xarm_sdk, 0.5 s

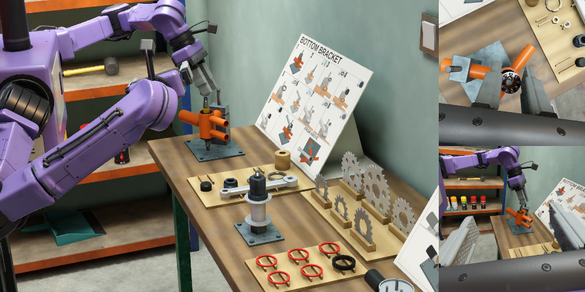R 363 -306 1215, 16 99 -7, 95 -13 29, 94. L 501 88 1056, 42 -22 -88, -47 -88 -1, 28. Camera 288 -1708 1645, 12 92 -38, 99 -15 -4
right.set_servo_cartesian([362.6, -305.9, 1215.1, 103.6, -72.8, 158.0])
right.set_gripper_position(850)
left.set_servo_cartesian([501.0, 88.2, 1055.8, -179.5, -28.1, -28.2])
left.set_gripper_position(251)

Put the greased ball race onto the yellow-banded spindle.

right.set_servo_cartesian([362.6, -305.9, 1215.1, 103.7, -72.8, 157.9])
left.set_servo_cartesian([500.3, 88.7, 1036.4, -179.6, -28.1, -28.2])
left.set_gripper_position(0)
